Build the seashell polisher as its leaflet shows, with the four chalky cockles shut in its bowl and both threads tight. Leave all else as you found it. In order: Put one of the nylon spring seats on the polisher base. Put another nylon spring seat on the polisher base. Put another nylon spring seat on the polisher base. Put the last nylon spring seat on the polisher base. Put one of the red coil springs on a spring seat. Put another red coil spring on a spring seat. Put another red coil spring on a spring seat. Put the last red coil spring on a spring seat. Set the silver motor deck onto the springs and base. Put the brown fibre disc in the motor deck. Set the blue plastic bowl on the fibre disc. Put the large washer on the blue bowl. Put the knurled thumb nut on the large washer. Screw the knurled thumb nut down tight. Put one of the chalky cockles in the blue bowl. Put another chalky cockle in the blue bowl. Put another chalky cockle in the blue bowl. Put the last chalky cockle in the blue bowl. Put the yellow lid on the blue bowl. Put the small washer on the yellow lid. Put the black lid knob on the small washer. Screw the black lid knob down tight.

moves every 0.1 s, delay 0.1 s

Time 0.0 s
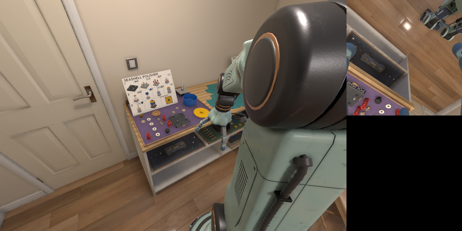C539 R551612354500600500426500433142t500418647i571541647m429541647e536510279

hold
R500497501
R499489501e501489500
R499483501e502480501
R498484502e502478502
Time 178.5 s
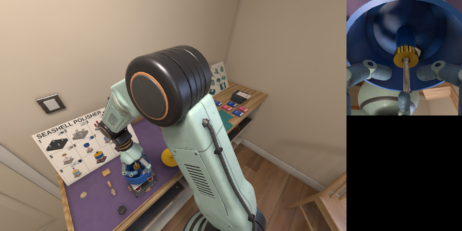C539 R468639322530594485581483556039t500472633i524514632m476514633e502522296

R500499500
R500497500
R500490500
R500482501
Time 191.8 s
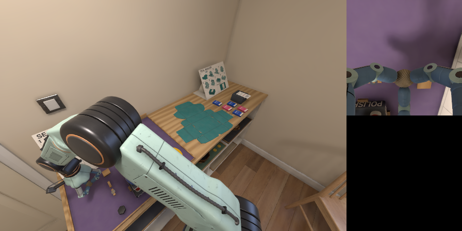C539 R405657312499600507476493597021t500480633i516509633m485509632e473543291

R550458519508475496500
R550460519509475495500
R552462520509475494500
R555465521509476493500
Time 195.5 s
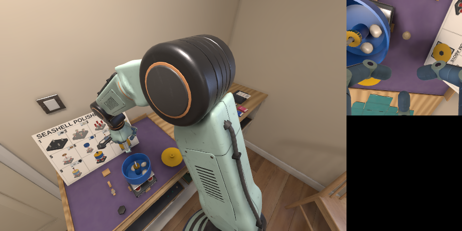C539 R446625347500599515461486591039t500472633i524514633m476513632e507520294

R492559508490538503500
R497563504494523502500
R500565501498510501500
R501552500
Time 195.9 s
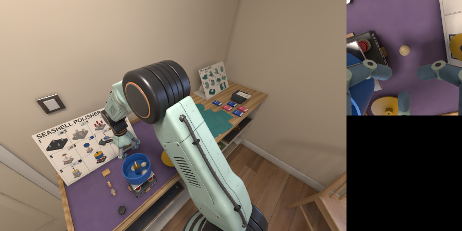C539 R442648350500600500511500599039t500472633i524514633m476513632e494532308

R501535499
R501518499
hold
hold
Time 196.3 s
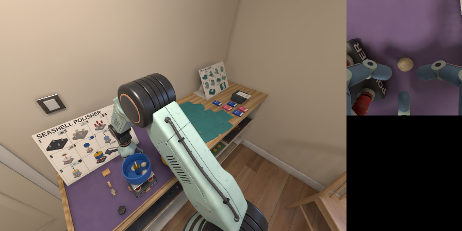C539 R442665350500600500513500599039t500472633i524514633m476513632e489540313

hold
R499508501
R499517502
R499522501499500499500
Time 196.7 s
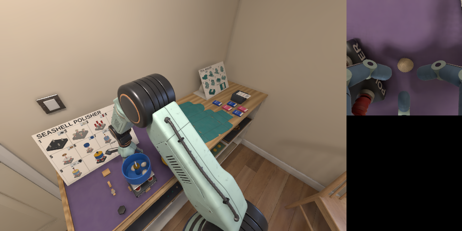C539 R442665351499600500513500599039t500472633i524514633m476513632e488541313

R500522500
R500517500
R500510500
R501505500
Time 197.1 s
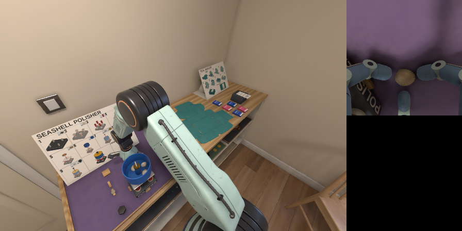C539 R441675351500600499513501599039t500472633i524514633m476513632e485547316

hold
hold
Rt500506500i496498501m504498501
hold
hold
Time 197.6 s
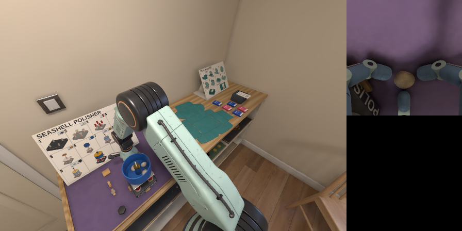C539 R441676351500600500513500599039t500472633i524514632m476513632e484547317

Rt500503500i496498500m505498500
Rt500502500i496498500m505498500
R500502499500500500500t500502500i496498500m505498500
Rt500503500i496498500m504498500
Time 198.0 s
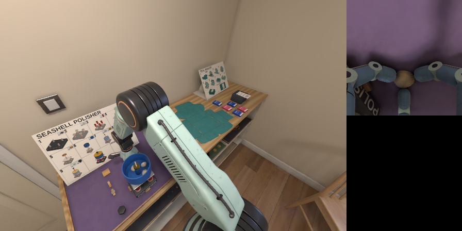C539 R441676351500600500513500599028t500479633i520512632m481511632e484547317

Rt500503500i496498500m504497500
Rt500503500i496498500m504497500
Rt500504500i496497500m502499500
Rt500500499i498499499m502499499
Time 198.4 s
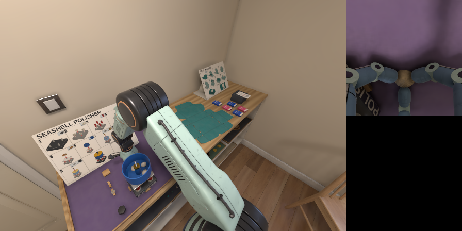C539 R441676351500600500513500599022t500481633i517510633m484509633e484547317

Rt500502498i495497497m505497497
R500501499
R500496499
R500488500
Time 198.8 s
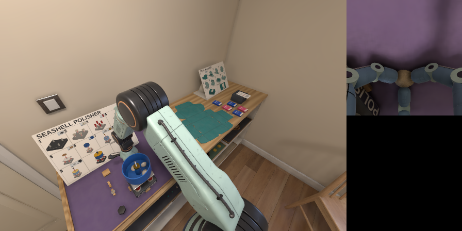C539 R441676351500600500513500599021t500481632i516509632m484509633e484547317

R500471500m505498497
R500456500
R500444500
R499438500500498500500
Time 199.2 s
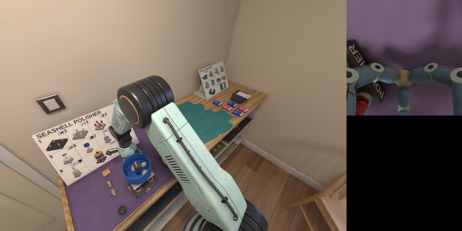C539 R442667351500600500513500599021t500481632i516509632m484509633e489540313

R500444499500492501500
R501452498501485501500
R504467494503473502500
R506478489505462504500
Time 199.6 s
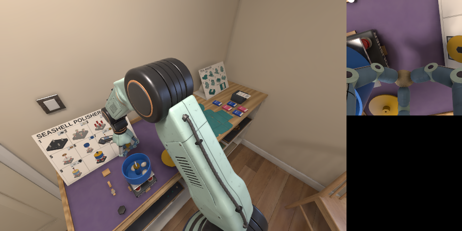C539 R442640350498600501501499600021t500481632i516509632m484509633e498528305

R507486486506457504500
R507490486506457503500
R508492486507456503500
R508494486509457502500
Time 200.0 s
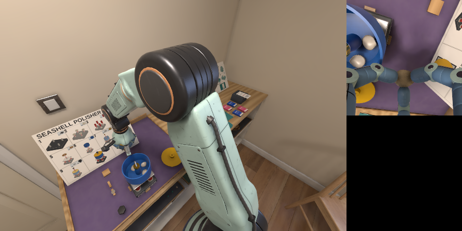C539 R444633346491599506450490586021t500481632i516509632m484509633e506521297

R508495485510456501500
R508497484510457501500
R508499483511457500500
R509502483513457500500
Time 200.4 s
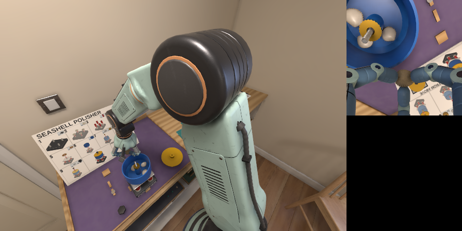C539 R448631340482598511409479535021t500482632i517509632m484508632e514516290

R509508484514457499500
R508514485514461498500
R505517491509474499500
R502517497504488500500
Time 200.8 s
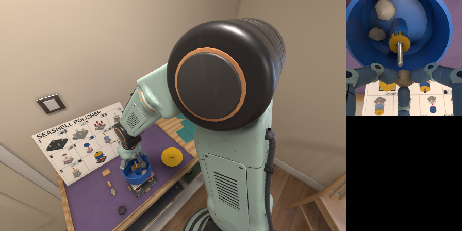C539 R452634332473595518409481462021t500482632i517509632m484508632e518513286

R500511500
R500504500500499499500
hold
hold
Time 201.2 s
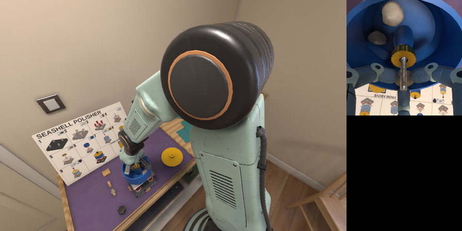C539 R452639331471594518414483452021t500482632i517509632m484508632e517514287

Rt500501499i496499498m504499498
Ri499500499m501500499
Rt500499500i501501500m499501500
Rt500497500i503502500m497502500
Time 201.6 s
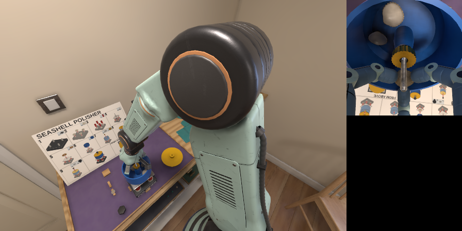C539 R452639331471594518414483451021t500481632i517509632m484508632e517514287

Rt500494501i505502500m495503500
Rt500492500i507504500m492504500
Rt500494500i505503500m494504500
hold
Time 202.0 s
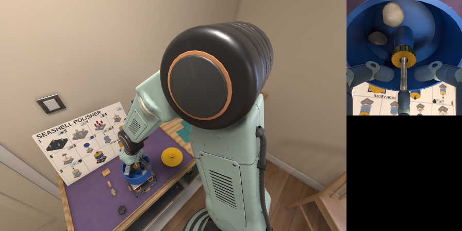C539 R452638331471594518414483452031t500476633i521511632m480511632e517514287

hold
hold
R500499500
hold
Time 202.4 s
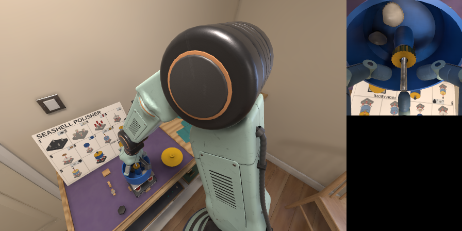C539 R452638331471594518414483452039t500472632i524513632m476514632e517514287

R500497500
R500490500
R502482499498500497500
R508472494491500487500
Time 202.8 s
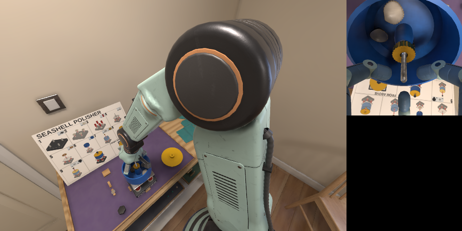C539 R452635331472594517414483452039t500472632i524513632m476514632e518514286

R514465490485501479500
R515473491487501481500
R512487493492500488500
R506496496496500494500
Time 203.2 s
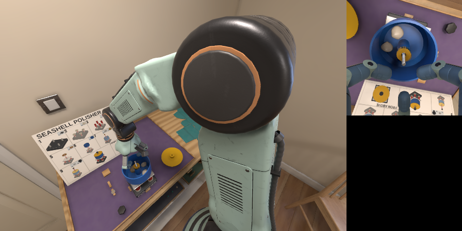C539 R459624327496600502411497454039t500472632i524513632m476514632e520513284

R502499498
hold
hold
R499499510500494500500
R498498521500487500500
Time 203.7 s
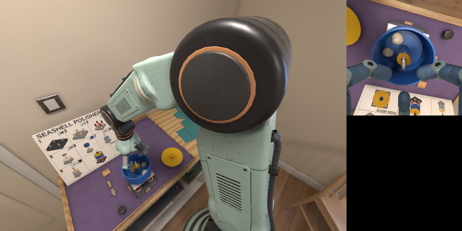C539 R460623326499600500411499454039t500472632i524513632m476514632e519513285

R498498531500478500500
R497499535500472500500
R498502529500477500500
R498506519501485500500
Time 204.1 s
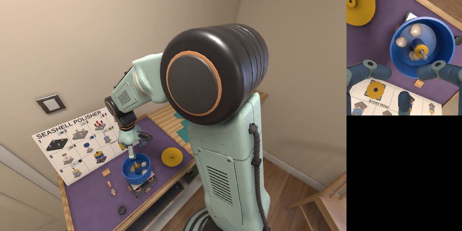C539 R459622336500600500425499434039t500472632i524513632m476514632e515515291

R499504508
R500501502
R501500500500500500500
hold
